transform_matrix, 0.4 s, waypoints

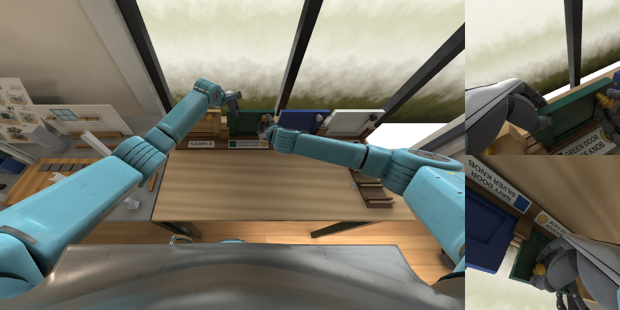R 610 -142 162, 100 1 1, 1 34 -94, 28, tips 14 25 124, 24 67 125, 7 69 125. L 648 -19 171, 0 -42 -91, -100 0 0, 13, tips 14 -33 124, 22 -61 126, 8 -61 125. Base. Head 0 56. Camera 114 0 632, 56 0 -83, 0 -100 0
right matrix: 0.015 0.008 1.000 0.610 -0.942 0.336 0.011 -0.142 -0.336 -0.942 0.012 0.162; gripper: 0.028; thumb: 0.014 0.025 0.124; index: 0.024 0.067 0.125; middle: 0.007 0.069 0.125
left matrix: 0.002 -1.000 -0.003 0.648 -0.905 -0.001 -0.425 -0.019 0.425 0.004 -0.905 0.171; gripper: 0.013; thumb: 0.014 -0.033 0.124; index: 0.022 -0.061 0.126; middle: 0.008 -0.061 0.125
base: 0.000 0.000 0.000
head: 0.000 0.978

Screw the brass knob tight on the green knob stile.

right matrix: 0.003 0.003 1.000 0.610 -0.837 -0.548 0.004 -0.141 0.548 -0.837 0.001 0.163; gripper: 0.029; index: 0.024 0.068 0.125
left matrix: 0.002 -1.000 -0.005 0.648 -0.906 0.001 -0.422 -0.018 0.422 0.005 -0.906 0.169; gripper: 0.000; thumb: 0.017 -0.062 0.112; index: 0.020 -0.044 0.119; middle: 0.006 -0.049 0.120
